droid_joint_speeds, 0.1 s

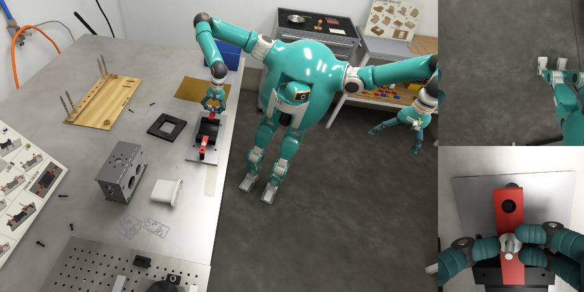R joints 104 88 -98 124 -84 73 124, 375 -309 976, 4 -5 -100, -36 93 -6, 13, tips 0 -17 129, 12 11 130, -12 14 130. L joints 2 129 17 94 -51 94 -75, 352 436 1193, 1 0 -100, 0 -100 0, 126, tips 0 75 145, 12 -74 147, -12 -74 147. Torso joints 483. Base. Camera 1225 149 1804, -60 -28 -75, -50 86 8

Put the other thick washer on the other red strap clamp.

[0.00, 0.00, 0.00, 0.00, 0.00, 0.00, 0.00, 1.00, 0.000, -0.009, 0.012, 0.000, 0.000, 0.000, 0.000, 0.015, 0.013, 0.00, 0.00, 0.00, 0.00, 0.00, 0.00, 0.00, 0.00, 0.000, 0.000, 0.000, 0.000, 0.000, 0.000, 0.000, 0.000, 0.000, 0.000, 0.000, 0.000, 0.00]
